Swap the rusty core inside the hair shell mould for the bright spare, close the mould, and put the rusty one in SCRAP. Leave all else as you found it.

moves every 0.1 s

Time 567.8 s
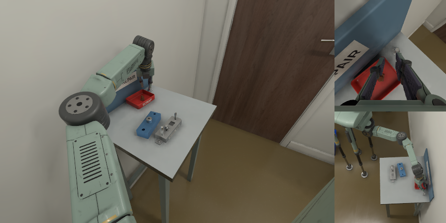C539 R469599436490590542597500524028e447563324

R510503530501491501500
R505503518501494501500
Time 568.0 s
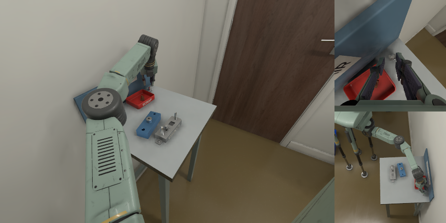C539 R471600441488590541596500529028e457563329

R503503511501496501500
R501503505
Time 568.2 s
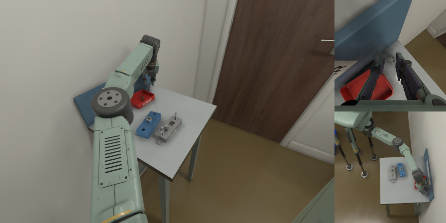C539 R472601443486590541595500531028e462564331

R501503503500499500500
R500502501500499500500
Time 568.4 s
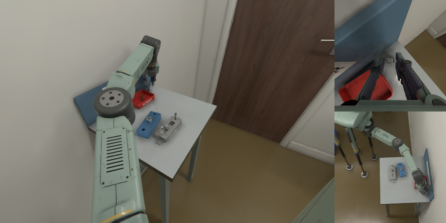C539 R472601443486590541595500532028e463564331

hold
hold
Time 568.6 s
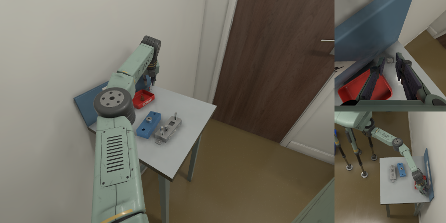C539 R472601443486590541595500532028e463564331

hold
R500505502
R500510503
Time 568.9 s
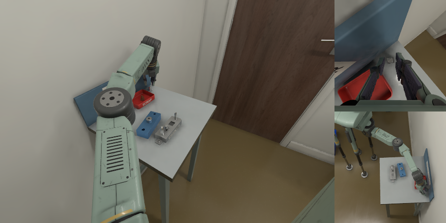C539 R472602444486590541595500532028e463565331

R500514504
R500514505
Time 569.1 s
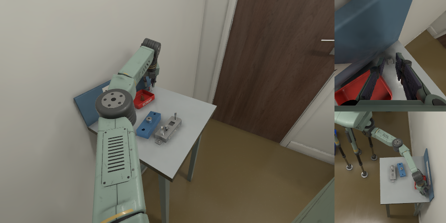C539 R472605444486590541595500532028e464566332

R500512504500501500500
R500508502
